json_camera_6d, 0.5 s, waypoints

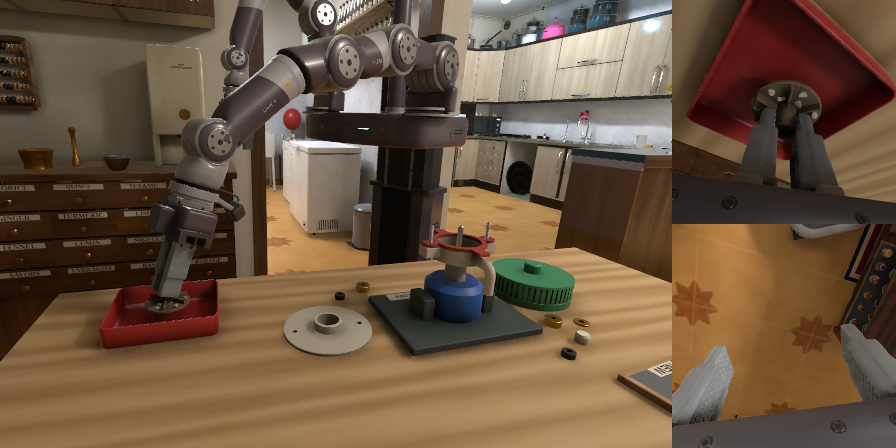R -280 -230 1063, -3 96 27, 69 22 -69, 94. L -251 91 549, -29 96 1, 70 22 -68, 17. Base. Camera 305, 3 -96 -27
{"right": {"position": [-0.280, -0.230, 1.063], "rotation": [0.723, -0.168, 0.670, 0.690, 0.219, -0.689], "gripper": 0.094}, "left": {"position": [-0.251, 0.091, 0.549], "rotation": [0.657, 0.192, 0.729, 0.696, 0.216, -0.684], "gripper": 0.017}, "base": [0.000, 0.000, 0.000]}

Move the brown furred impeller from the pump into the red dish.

{"right": {"position": [-0.280, -0.230, 1.063], "rotation": [0.723, -0.168, 0.670, 0.691, 0.219, -0.689], "gripper": 0.094}, "left": {"position": [-0.251, 0.118, 0.556], "rotation": [0.665, 0.206, 0.718, 0.684, 0.220, -0.696], "gripper": 0.000}, "base": [0.000, 0.000, 0.000]}
